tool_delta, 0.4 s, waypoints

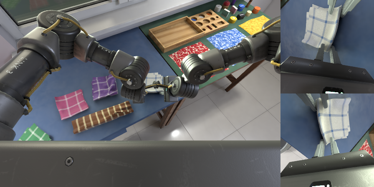R 110 606 343, -23 86 44, -4 -47 88, 19. L 6 606 340, 15 87 48, 4 48 -88, 19. Base. Head 0 62. Camera 1409, 0 88 47, 100 0 0

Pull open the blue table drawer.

R506498474504500501501 L505502473496500499501 B500500500 E499500
